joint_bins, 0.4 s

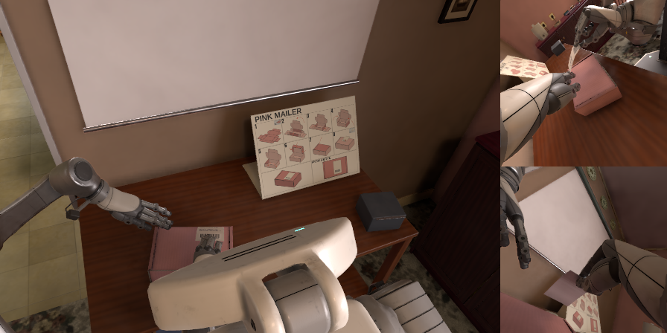R joints 15 10 -64 98 -92 -94 86, 508 -51 928, 86 -41 -31, 27 -16 95, 0, tips 17 44 134, 18 55 135, 7 48 67, -11 46 60. L joints 67 49 -74 70 -60 67 100, 632 139 891, 1 3 -100, 23 97 3, 37, tips 30 -104 102, 29 -155 105, 4 -160 117, -19 -156 105. Torso joints 710. Base. Camera -57 100 1745, 67 -30 -68, -36 -93 6

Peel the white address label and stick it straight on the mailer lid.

124 113 129 102 139 129 143 0 128 128 128 128 128 128 128 128 128 128 128 128 128 128 128 129 128 128 129 95 128 128 128 128 128 128 128 125 125 128 128 128 128 128 128 128
